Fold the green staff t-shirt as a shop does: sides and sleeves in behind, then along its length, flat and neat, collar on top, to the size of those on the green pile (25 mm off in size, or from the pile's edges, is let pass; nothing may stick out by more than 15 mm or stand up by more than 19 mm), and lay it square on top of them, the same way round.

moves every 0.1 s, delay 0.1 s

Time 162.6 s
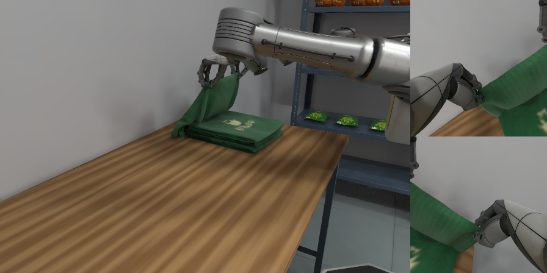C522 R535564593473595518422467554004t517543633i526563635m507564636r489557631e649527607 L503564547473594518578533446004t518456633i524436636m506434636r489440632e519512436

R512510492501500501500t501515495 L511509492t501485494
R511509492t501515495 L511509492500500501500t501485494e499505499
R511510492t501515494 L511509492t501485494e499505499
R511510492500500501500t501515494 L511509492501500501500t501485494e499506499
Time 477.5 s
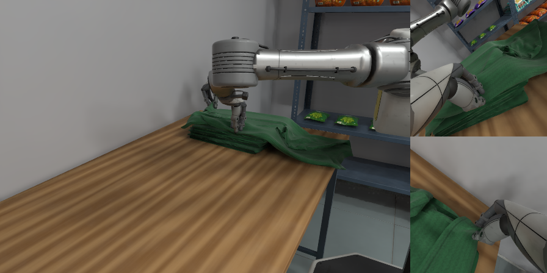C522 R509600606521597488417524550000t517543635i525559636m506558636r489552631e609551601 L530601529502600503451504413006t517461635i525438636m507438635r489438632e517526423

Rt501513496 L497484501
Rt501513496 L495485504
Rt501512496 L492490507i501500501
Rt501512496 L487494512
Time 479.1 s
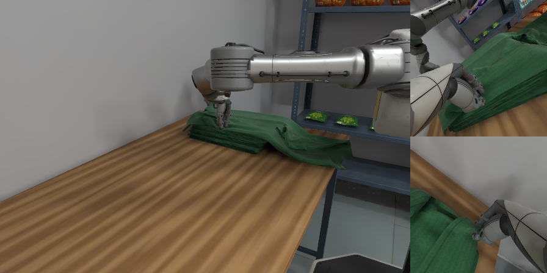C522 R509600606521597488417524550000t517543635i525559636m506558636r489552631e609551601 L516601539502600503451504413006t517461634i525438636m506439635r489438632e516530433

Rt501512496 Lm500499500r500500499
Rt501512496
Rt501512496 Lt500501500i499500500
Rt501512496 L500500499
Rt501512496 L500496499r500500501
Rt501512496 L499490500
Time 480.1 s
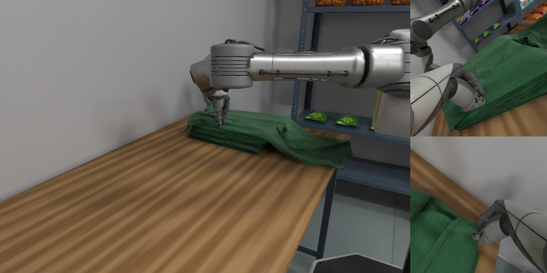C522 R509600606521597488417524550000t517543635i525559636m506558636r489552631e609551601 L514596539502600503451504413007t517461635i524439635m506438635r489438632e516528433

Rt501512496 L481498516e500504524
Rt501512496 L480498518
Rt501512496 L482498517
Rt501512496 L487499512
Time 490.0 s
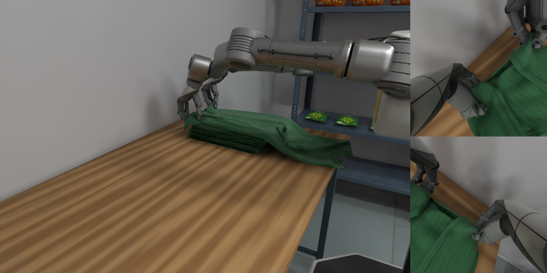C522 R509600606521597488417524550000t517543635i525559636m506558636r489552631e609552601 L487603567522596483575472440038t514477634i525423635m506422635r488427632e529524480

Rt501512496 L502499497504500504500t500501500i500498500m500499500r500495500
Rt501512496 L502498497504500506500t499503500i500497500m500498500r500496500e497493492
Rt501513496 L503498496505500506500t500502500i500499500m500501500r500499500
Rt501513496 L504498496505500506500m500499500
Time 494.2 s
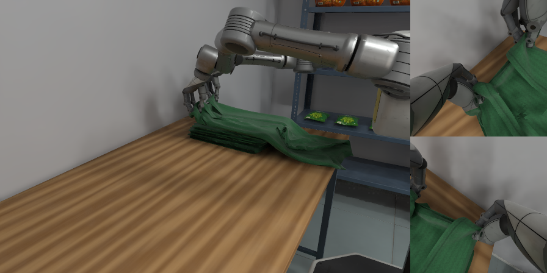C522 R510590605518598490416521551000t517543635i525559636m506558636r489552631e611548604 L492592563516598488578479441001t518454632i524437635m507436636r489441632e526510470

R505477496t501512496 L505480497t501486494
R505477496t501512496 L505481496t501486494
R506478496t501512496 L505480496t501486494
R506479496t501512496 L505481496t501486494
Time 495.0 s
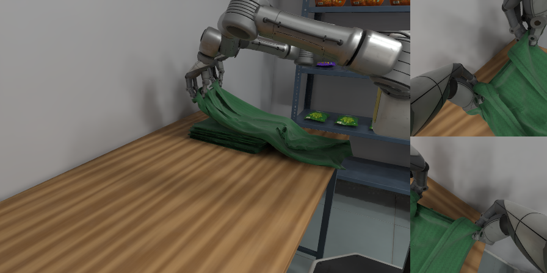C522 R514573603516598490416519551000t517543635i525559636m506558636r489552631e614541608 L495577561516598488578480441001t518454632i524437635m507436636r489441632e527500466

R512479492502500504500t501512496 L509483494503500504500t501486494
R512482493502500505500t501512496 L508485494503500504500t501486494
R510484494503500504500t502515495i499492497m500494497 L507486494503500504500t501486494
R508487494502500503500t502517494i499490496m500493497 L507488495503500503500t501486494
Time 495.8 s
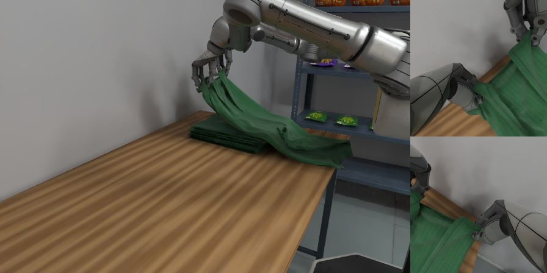C522 R520561599506600497415507552000t517543635i525559636m507559637r489552631e620538613 L500566558506600495580493440001t518454632i524437635m507436636r489441632e527492457

Rt501512496 Lt501486495
Rt501512496 Lt501486495
Rt501512496 Lt501486495
Rt501512496 Lt501486494r500501500
Rt501512496 L500498498t501486494
R501499499t501512496 Lt501486494
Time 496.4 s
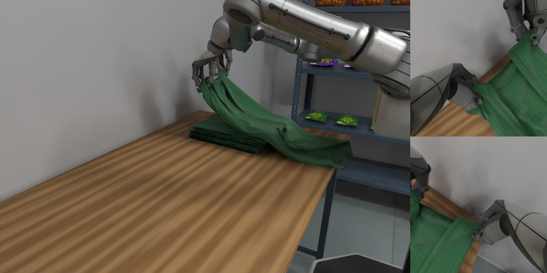C522 R521561599506600497415507552000t517543635i525560636m507559637r489552631e620537613 L500566558506600495580492440001t518454632i524437635m507436636r489441632e527492457

Rt501512496 Lt501486494
Rt501512496 Lt501486494
Rt501512496 Lt501486494
Rt501512496 Lt501486494
Rt501512496 Lt501486494
Rt501512496 Lt501486494 B499500500
Rt501512496 Lt501486494 B493500500
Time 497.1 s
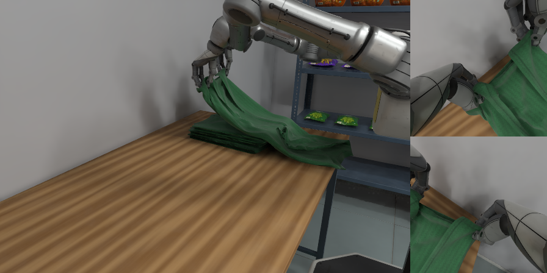C522 R521561599506600497415507552000t517543635i525560636m507559637r489552631e620537613 L500566558506600495580492440001t518454632i524437635m507436636r489442632e527492457

Rt501512496 Lt501486494 B483500500
Rt501512496 L503498498501500501500t501486494 B470500500
Rt501512496 Lt501486494 B459500500
Rt501512496 Lt501486494 B449500501
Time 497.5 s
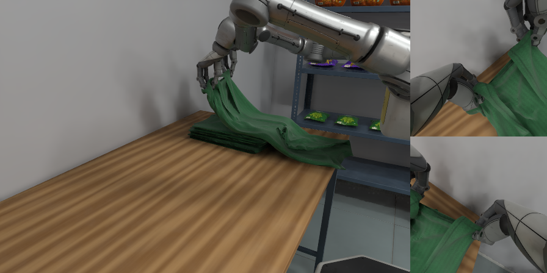C522 R527561595506600496415507552000t517543635i525560636m507559637r489552631e626537610 L507567554506600496580493440001t518454632i524437635m507436636r489442632e533491453

Rt501512496 Lt501486494 B442500501
Rt501512496 Lt501486494 B436500500
Rt501512496 Lt501486494 B433500500
Rt501512496 Lt501486494 B432500501
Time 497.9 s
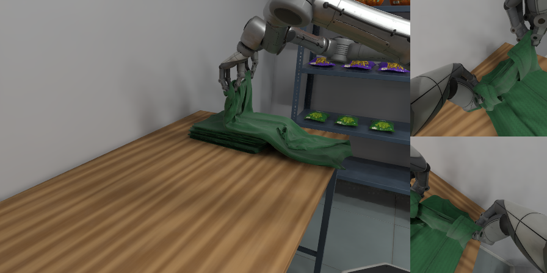C522 R549561582506600497415507552000t517543635i525560636m507559637r489552631e646537597 L529566541506600496580493440001t518454632i524437635m507436636r489442632e553492441

Rt501512496 Lt501486494 B433500501
Rt501512496 Lt501486494 B436500500
Rt501512496 Lt501486494 B442500500
Rt501512496 Lt501486494 B451500500
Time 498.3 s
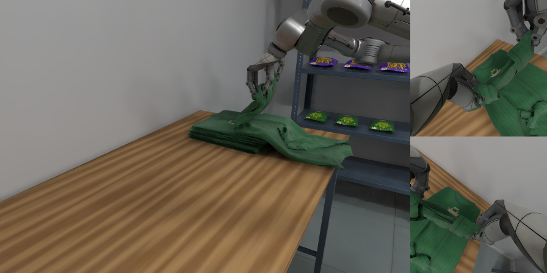C522 R573560567506600497415507552000t517543635i525560636m507559637r489552631e669537583 L552566526505600496580493440001t518454632i524437635m507436636r489442632e576492427

Rt501512496 Lt501486494 B461500500
Rt501512496 Lt501486494 B472500500
Rt501512496 Lt501486494 B484500500
Rt501512496 Lt501486494
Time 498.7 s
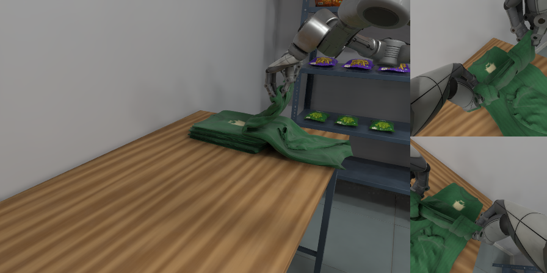C522 R585560559506600497415507552000t517543635i525560636m507559637r489552631e684538574 L565566518505600496580493440001t518454632i524437635m507436636r489442632e591492418

Rt501512496 Lt501486494
Rt501512496 Lt501486494
Rt501512496 Lt501486494
Rt501512496 Lt501486494
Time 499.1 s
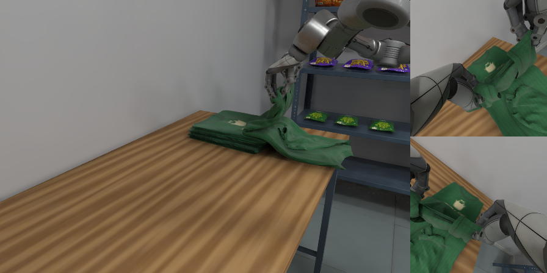C522 R585561559506600496415507552000t517543635i525560636m507559637r489552631e685538573 L565567518506600496580493440001t518454632i524437635m507436636r489442632e592492417

Rt501512496 Lt501486494
Rt501512496 Lt501486494
Rt501512496 Lt501486494
Rt501512496 Lt501486494
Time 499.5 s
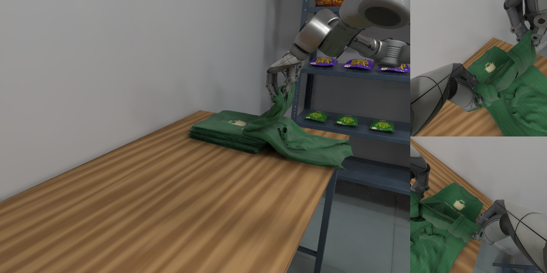C522 R586561559506600497415507552000t517543635i525560636m507559637r489552631e685537573 L565566518505600496580493440001t518454632i524437635m507436636r489442632e592492417

Rt501512496 Lt501486494
Rt501512496 Lt501486494
R502497498501500502500t501512496 L501498499501500501500t501486494
R503496498502500503500t501512496 L501496499502500503500t501486494
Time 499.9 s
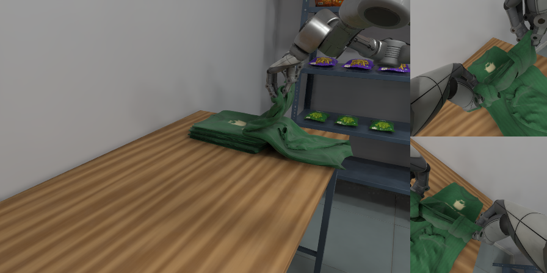C522 R585560559506600497415507552000t517543635i525560636m507559637r489552631e685537573 L565566518505600496580493440001t518454632i524437635m507436636r489442632e592492417

R506494497503500506500t501512496 L501494499504500506500t501486494
R508493496504500508500t501512496 L501493499506500507500t501486494
R509491495506500509500t501512496 L501492499507500509500t501486494
R509490495507500510500t501512496 L501491498507501510500t501486494
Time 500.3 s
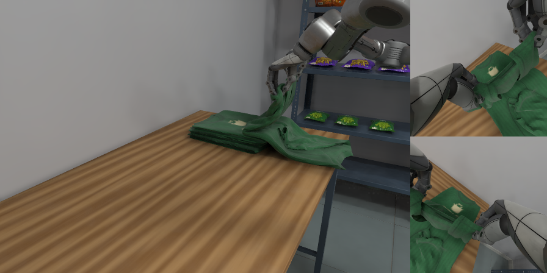C522 R587558558497600502414496552000t517543635i525560636m507559637r489552631e689539575 L565564519497600503580504440001t518454632i524437635m507436636r489442632e592491415

R508491495506500510500t501512496 L501492498507501510500t501486494
R508492495505500509500t502514495i498491497m499494497 L501493499507500508500t501486495
R506493496504500507500t501512496i498492497 L501495499506500506500t501486495
R505496497503500505500t501512496 L500496499504500504500t501486495
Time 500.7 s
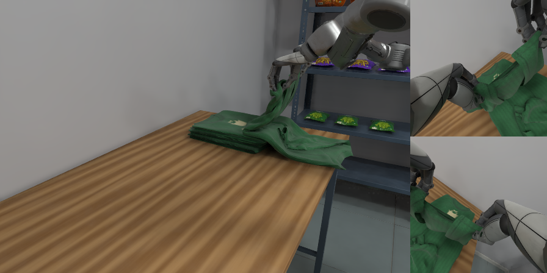C522 R590554557483598511416480551000t517543635i525560636m507559637r489552631e694541578 L564561519484598512578520441001t518454632i524437635m507436636r489442632e590493410

R503498498t501512496 L501498499502500502500t501486494i499512496m499508497
Rt501512496 Lt501486494
Rt501512496 Lt501486494r500501499
Rt501512496 Lt501486494
Rt501512496 Lt501486494r500501500
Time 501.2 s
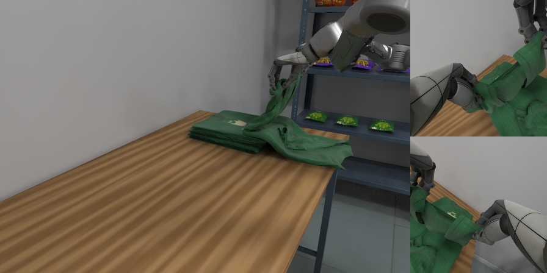C522 R590554557480597512417476550000t517543635i525560636m506558637r489552631e695542579 L564560519481597515578524442001t518454632i525437635m506436636r489443631e589494409

Rt501512496 Lt501486494
Rt501512496 Lt501486494 B495500500
Rt501512496 Lt501486494 B483500500
Rt501512496 L502497498500500501500t501486494 B467500500
R505495496501500501500t501512496 Lt501486494 B453500500
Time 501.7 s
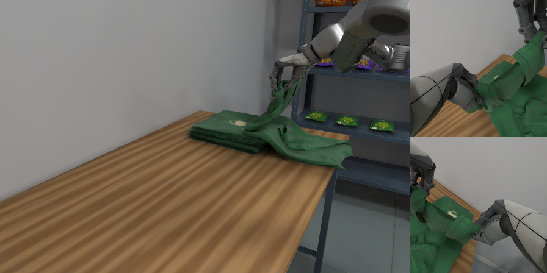C522 R593555555480597512417477550000t517543635i525560636m506558637r489552631e698542577 L567562517482597514578523442001t518454632i525437635m506436636r489443632e592494407

R506494496t501512496 Lt501486494 B446500500
Rt501512496 L503498498t501486494 B446500500
Rt501512496 Lt501486494m500508496 B454500499
Rt501512496 Lt501486494 B466500499
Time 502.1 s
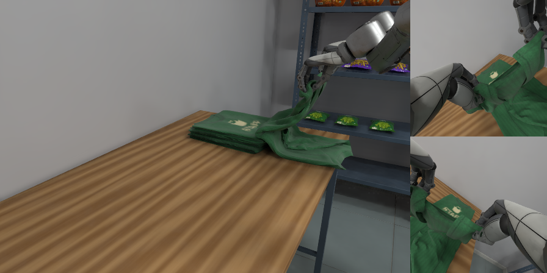C522 R614553542479597513417475550000t517543635i525560636m506558637r489552631e716542566 L588559505480597515577525442001t518454632i525437635m506436636r489443632e610494397

Rt501512496 Lt501486494 B483500500
Rt501512496 Lt501486494
Rt501512496 Lt501486494
Rt501512496 Lt501486494
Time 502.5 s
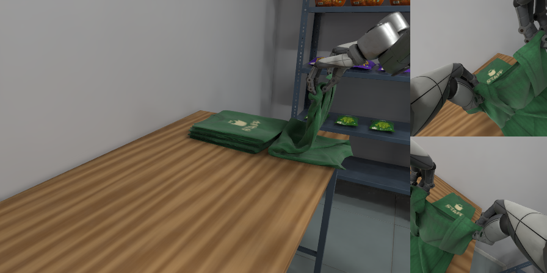C522 R618554540480597513417476550000t517543635i525560636m506558637r489552631e723542562 L592561502481597515577524442001t518454632i525437635m506436636r489443632e617495393

Rt501512496 Lt501486494
Rt501512496 Lt501486494
Rt501512496 Lt501486494
Rt501512496 Lt501486494
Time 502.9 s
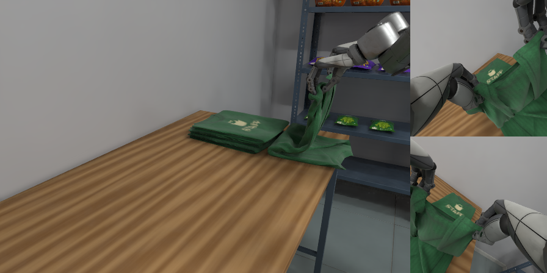C522 R619554540479597513417476550000t517543635i525560636m506558637r489552631e723542562 L592560502480597515577525442001t518454632i525437635m506436636r489443632e617494392

Rt501512496 Lt501486494
Rt501512496 Lt501486494
Rt501512496 Lt501486494
Rt501512496 Lt501486494
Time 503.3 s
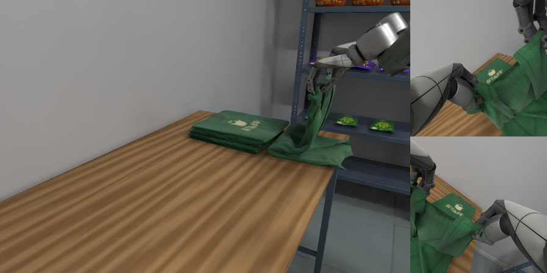C522 R618554540480597513417476550000t517543635i525560636m506558637r489552631e723542562 L592560502481597515577524442001t518454632i525437635m506436636r489443632e617494393

Rt501512496 Lt501486494
Rt501512496 Lt501486494
Rt501512496 Lt501485494
Rt501512496 Lt501485494
R501499499t501512496 Lt501486494
Rt501512496 Lt501486494
R501498499t501512496 Lt501485494
R501494499t501512496e498496499 L501494499t501485494e500497502
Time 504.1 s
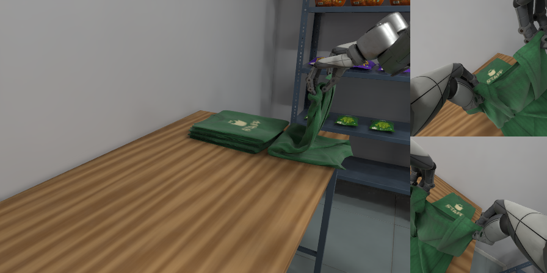C522 R618554540480597513417476550000t517543635i525560636m506558637r489552631e723542562 L592560502481597515577524442001t518454632i525437635m506436636r489443632e617494393

R501486499t501512496e498488499 L501486499t501485494e500489502
R501478499t501512496e498481499 L501478499t501485494e500482502
R501472499t501512496e498477499 L501473499t501485494e500479502
R501473499t501512496e498477499 L501473499t501486494e500479502
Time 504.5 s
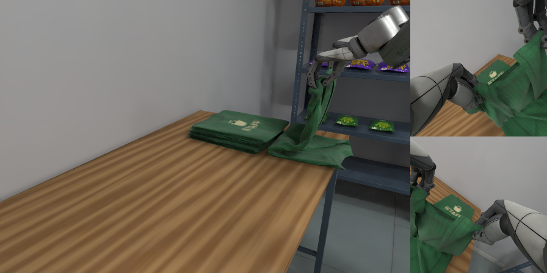C522 R618548540480597513417476550000t517543635i525560636m506558637r489552631e723538562 L592554502481597515577524442001t518454632i525437635m506436636r489443632e617489392

R501476499t501512496e498478499 L500475499t501486494e500479502
R501479499t501512496e499481499 L500479499t501485494e499481502
R501477499t501512496e498479499 L501477499t501485494e499480502
R501476499t501512496e498478499 L501476499t501486494e500479502
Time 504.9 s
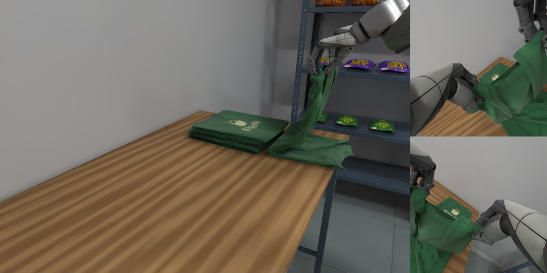C522 R618538540480597513417476550000t517543635i525560636m506558637r489552631e723528562 L592544502481597515577524442001t518454632i525437635m506436636r489443632e618480392

R501478498t501512496e498479499 L501478498t501486494e500481502
R501484498t501512496e499484499 L501484498t501485494e498485503
Rt501512496e500491499 Lt501485494e498492503
Rt501512496 Lt501486494
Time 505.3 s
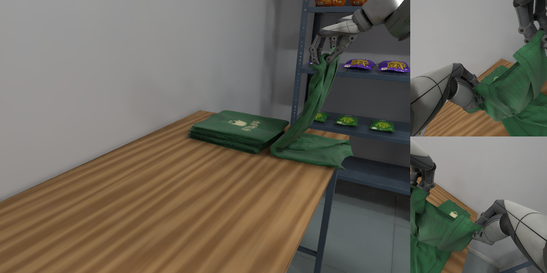C522 R618530540480597513417476550000t517543635i525560636m506558637r489552631e723519562 L592536502480597515577524442001t518454632i525437635m506436636r489443632e617471392

R501500500t501512496 Lt501486494
Rt501512496 Lt501485494
Rt501512496 Lt501485494
Rt501512496 Lt501486494
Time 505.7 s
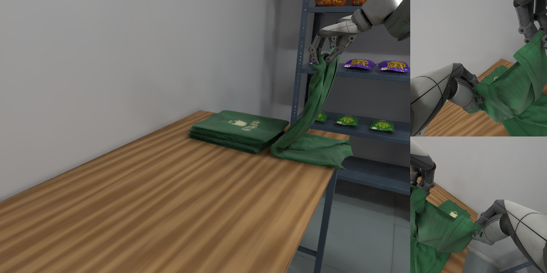C522 R618530540480597513417476550000t517543635i525560636m506558637r489552631e723519562 L592537502481597515577524442001t518454632i525437635m506436636r489443632e617470392

Rt501512496 Lt501486494
R500498499t501512496 Lt501485494
R497498500t501512496 L498498500t501485494
R494498501t501512496 L494498501t501486494
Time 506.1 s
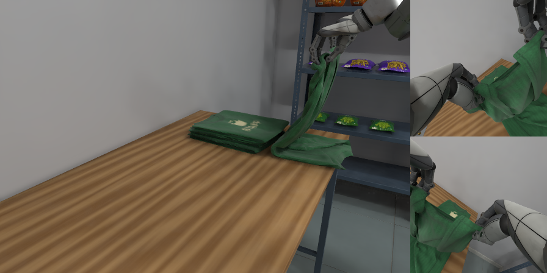C522 R618530540480597513417476550000t517543635i525560636m506558637r489552631e723519562 L592537502480597515577524442001t518454632i525437635m506436636r489443632e617470392

R489498503t501512496 L490498503t501486494
R484497504t501512496 L486498504t501485494
R481497505500500500500t501512496 L482497504500500499500t501485494
R479497506499500499500t502514495i499491497 L480497504t501486494
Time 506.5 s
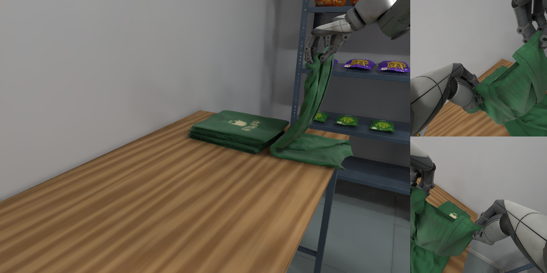C522 R612530542480597513417476550000t517543635i525560636m506558637r489552631e720518560 L587536504481597514577524441001t518454632i525437635m506436636r489443632e617471394

R478496506t502516495i499490497m500493497 L480496505500500500500t501486494
R477496506t502518493i498489496 L480496505500500500500t501485494
R478496506t502520492i497488495m500492496 L480496506t501485494e502502513
R478496507t502522492i497487495 L480497506500500500500t501485494e502503514
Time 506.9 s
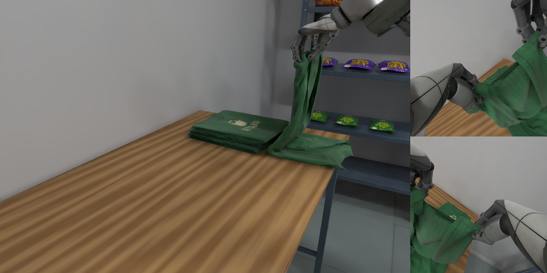C522 R603529545481598511416478550000t517543635i525559636m507558637r489552631e713516556 L578535507482597514578522441001t518454632i525437635m506436636r489443632e617473396

R478496507500500500500t503523491m499491496 L479496505499500500500t501485494
R478496507t503523491 L480496505t501485494
R480496506t503523491 L482496505500500500500t501485494
R483497504t503523491 L484497504t501485494
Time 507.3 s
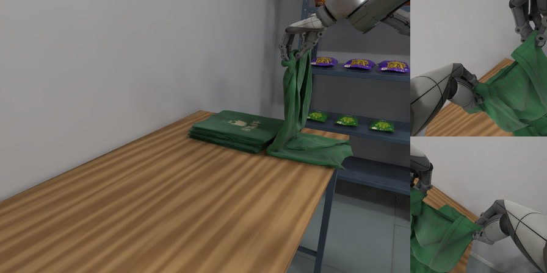C522 R593528548482598511416479550000t517544635i525559636m507558637r489552631e706514552 L569535509483598513578521441001t518454632i525437635m506436636r489443632e618473400

R488497503500500500500t503523491 L489497502t501485494
R492497502t503523491 L493498501t501485494
R496497501t502520492i498488495m500492496 L497498500t501485494
Rt501514495i498491497m500494497 Lt501486494
